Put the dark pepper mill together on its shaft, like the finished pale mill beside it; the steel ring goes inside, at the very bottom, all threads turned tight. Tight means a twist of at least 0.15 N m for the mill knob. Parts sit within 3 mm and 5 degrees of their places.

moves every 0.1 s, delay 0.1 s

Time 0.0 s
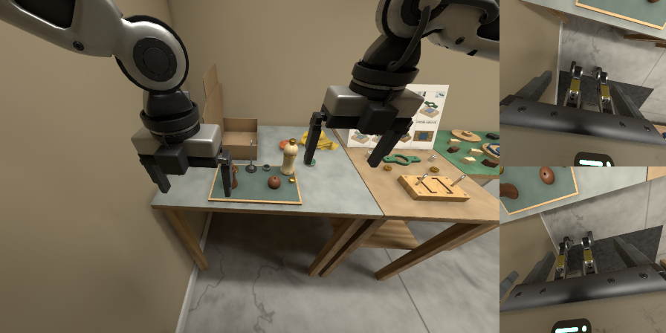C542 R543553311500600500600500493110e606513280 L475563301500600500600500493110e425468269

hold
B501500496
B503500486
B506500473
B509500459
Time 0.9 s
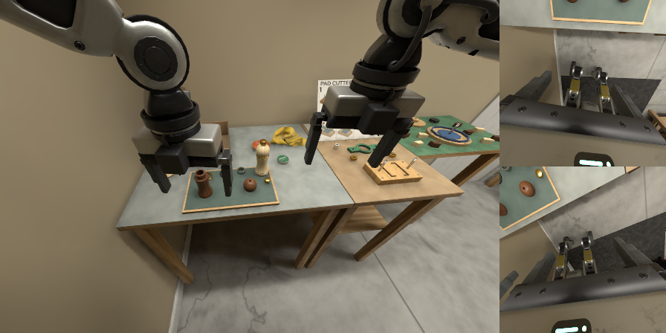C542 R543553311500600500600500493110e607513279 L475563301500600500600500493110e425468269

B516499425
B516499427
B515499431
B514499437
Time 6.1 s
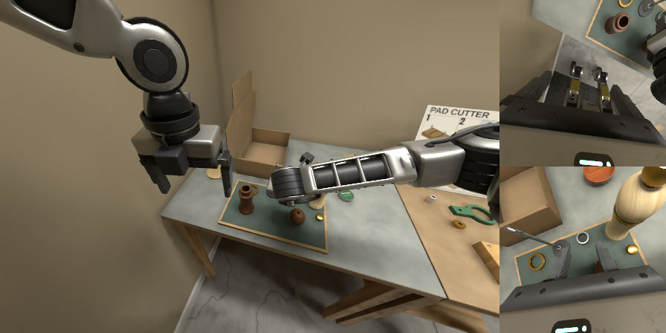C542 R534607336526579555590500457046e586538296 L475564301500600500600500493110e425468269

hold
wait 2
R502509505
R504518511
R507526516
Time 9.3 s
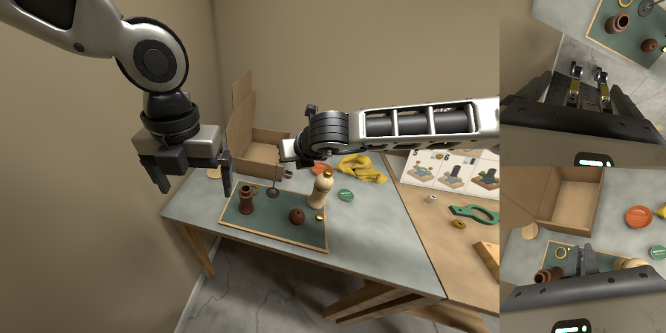C542 R528581348490578561599500517000e599521288 L475564301500600500600500493110e424468269

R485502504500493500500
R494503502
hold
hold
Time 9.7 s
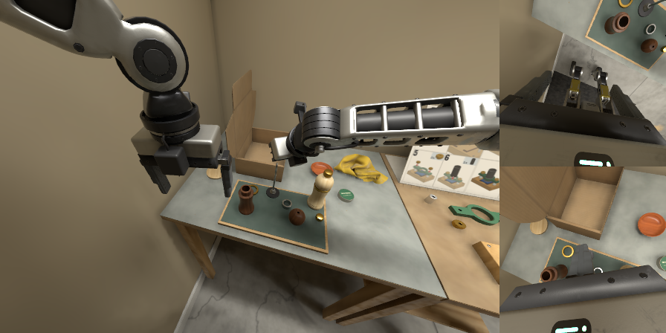C542 R523581349484579560597500526000e597521290 L475564301500600500600500493110e425468269

hold
R504501492500500500540
R509503484499500500540
R514511477498499499540
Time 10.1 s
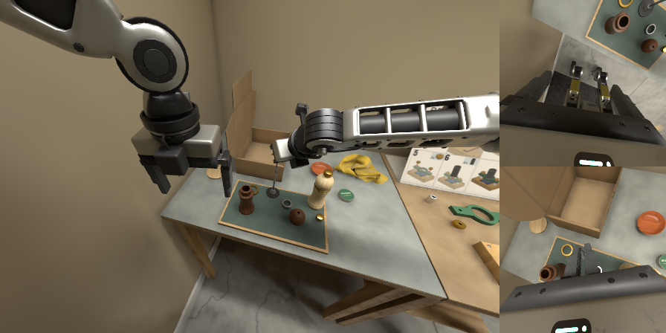C542 R524582347484579560597500525024e598521289 L475564301500600500600500493110e425468269

R516521473498499499515
R514531475497499500500
R511537481497499500500
R509539484497499499500
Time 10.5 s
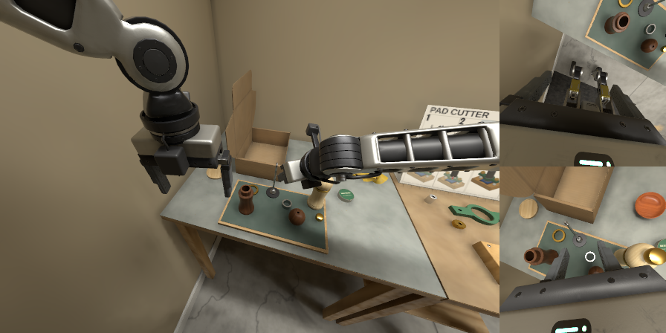C542 R531594336484581556596500527054e605528284 L475564301500600500600500493110e425468269

R507536486
R505527490499500500500
R504517494499500500500
R502508498
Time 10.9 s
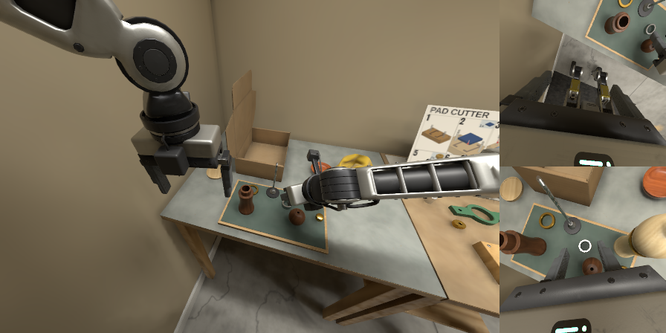C542 R533606331484582554596500528054e607534283 L475564301500600500600500493110e425468269

R501503499
R500501500
hold
hold
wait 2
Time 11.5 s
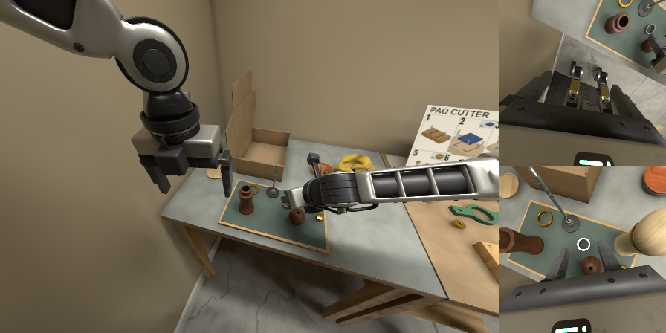C542 R534607331484583554596500527054e607535283 L475564301500600500600500493110e425468269

R499508502
R498517505
R497525508
R497528509e489512508
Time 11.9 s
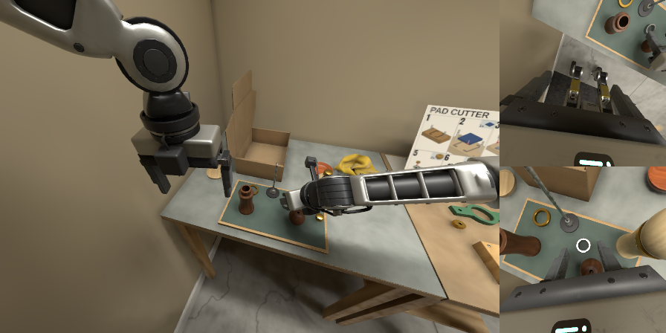C542 R533612333484583554596500527054e605537284 L475564301500600500600500493110e425468269

R498524507e490509507
R498516505e493509504
R499510502e497507501
R500505501e499504500
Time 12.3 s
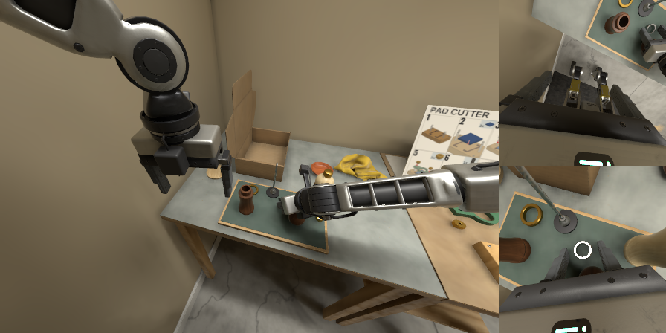C542 R532621336484583554596500527054e602542286 L475564301500600500600500493110e425468269

hold
hold
R500500500499500500460
R500500500499500500460
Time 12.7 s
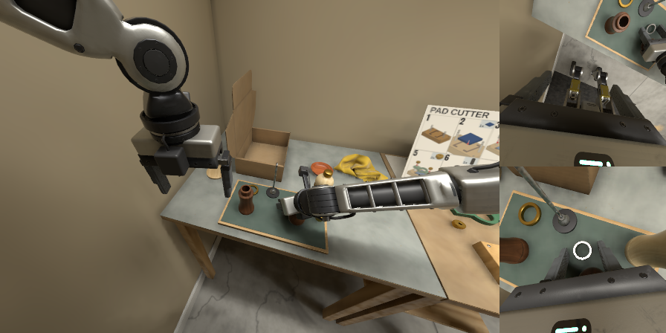C542 R532622336484583554596500528054e601543286 L475564301500600500600500493110e425468269

R500500500500500500460
R500500500500500500490
R500500500500500500490
R500500500500500500490
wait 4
R500489500
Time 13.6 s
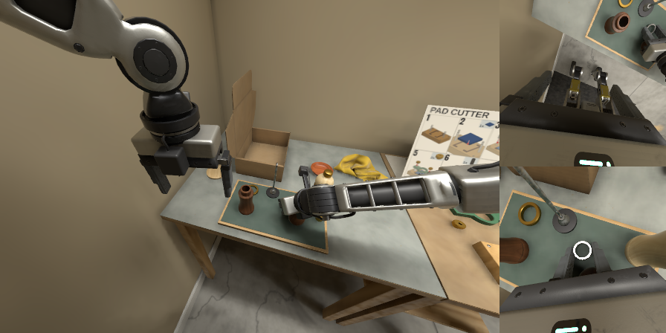C542 R532622336484583553596500528033e601543286 L475564301500600500600500493110e425468269

R500476500500502500500
R499463502500503499500
R497455504500504500500
R496451505500505500500
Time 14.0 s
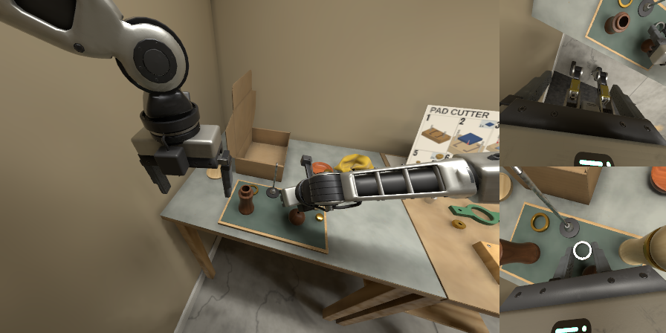C542 R532610336486583554597500525033e602537286 L475564301500600500600500493110e425468269

R496451506500505500500
R495451507500504500500
R494454510500504500500
R487465518500505500500
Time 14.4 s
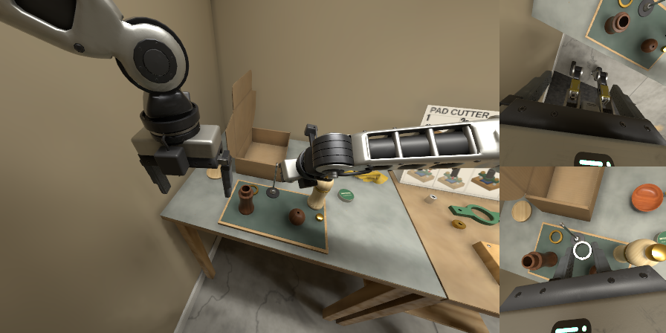C542 R530589339490583555598500518033e602526287 L475564301500600500600500493110e425468269

R480479526500506500500
R482493523
R488501516501502500500
R494503508501501500500
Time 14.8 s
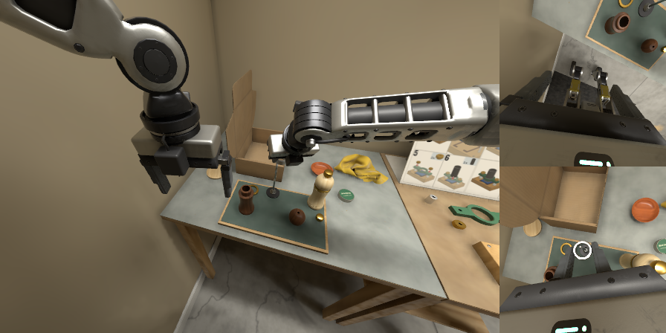C542 R523582349494583555599500511033e592522293 L475564301500600500600500493110e425468269

R497502504
hold
hold
hold
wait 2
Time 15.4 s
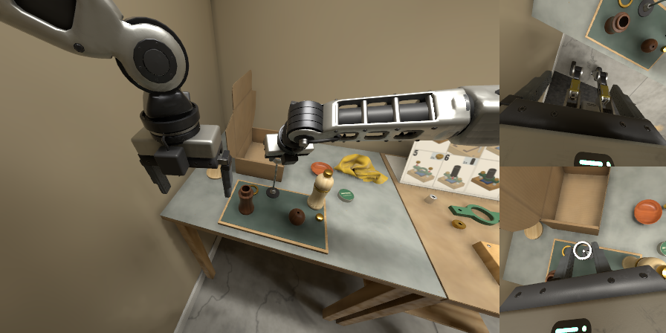C542 R522582350494583556599500511033e591522293 L475564301500600500600500493110e425468269

R500507500
R500515500e497504502
R500525500
R500532500
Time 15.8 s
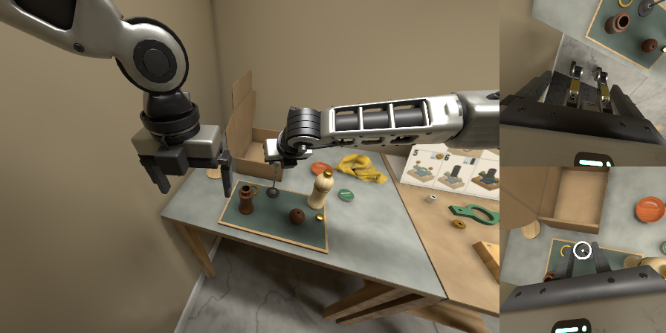C542 R522588350494583556599500511033e590524294 L475564301500600500600500493110e425468269

R500537499
R500538500
R500538500
R500537500
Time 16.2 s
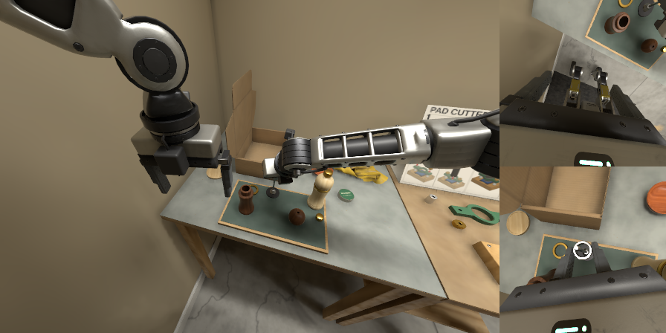C542 R522605350494583556599500511033e588534295 L475564301500600500600500493110e425468269

R500531499
R500525499
R500518500
R500514500
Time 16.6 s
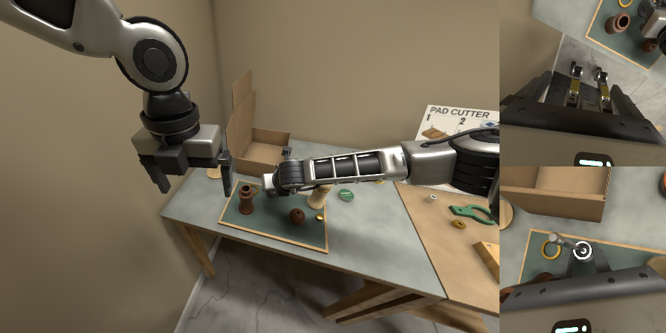C542 R522616349494583556599500511033e587539296 L475564301500600500600500493110e425468269

R500511500
R500510500
R500507500
hold
